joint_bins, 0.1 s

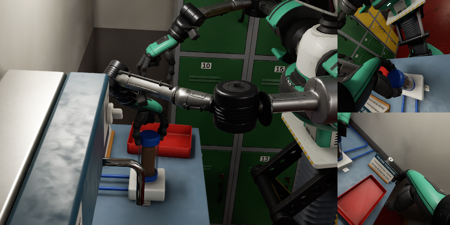R joints 77 89 -71 131 -113 63 -137, 433 -292 220, 0 0 -100, 100 8 0, 62, tips 15 8 124, 24 86 126, 6 85 125, -10 40 66, -21 39 60. L joints 92 10 -92 54 125 -97 -105, 481 -5 171, 0 1 -100, 87 49 0, 53, tips 15 -11 125, 24 -79 126, 7 -79 126, -10 -40 66, -22 -39 59. Torso joints 286. Base. Camera 614 1205 885, -13 -88 -46, -99 12 5

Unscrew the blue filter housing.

128 128 128 128 128 128 128 167 128 128 128 128 128 128 128 128 128 128 128 128 128 128 128 128 145 129 152 125 156 166 97 129 113 125 128 134 127 127 135 127 128 128 127 129 128 126 128 128 128 128
